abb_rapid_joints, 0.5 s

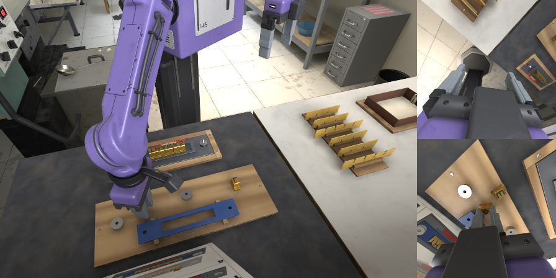R joints 130 13 -44 91 51 -57 95, 426 -565 36, 0 0 -100, -58 81 0, 18. L joints 130 3 73 85 102 98 -137, 416 -82 231, 0 0 -100, 0 -100 0, 94. Torso joints 692. Base. Camera 720 -665 526, -48 51 -71, 73 68 -1
T_ROB_R: MoveAbsJ [129.8,13.1,-44.4,91.3,50.6,-56.5,94.5], vmax, fine, tool0;
T_ROB_R: g_MoveTo 18.1;
T_ROB_L: MoveAbsJ [130.1,2.7,72.9,85.4,101.6,98.2,-136.7], vmax, fine, tool0;
T_ROB_L: g_MoveTo 94.0;
Set_torso [691.6];
Set_base [0.0,0.0,0.0];

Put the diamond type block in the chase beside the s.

T_ROB_R: MoveAbsJ [135.3,8.9,-46.0,95.4,49.5,-59.5,95.5], vmax, fine, tool0;
T_ROB_R: g_MoveTo 10.3;
T_ROB_L: MoveAbsJ [130.1,2.8,72.9,85.4,101.6,98.1,-136.6], vmax, fine, tool0;
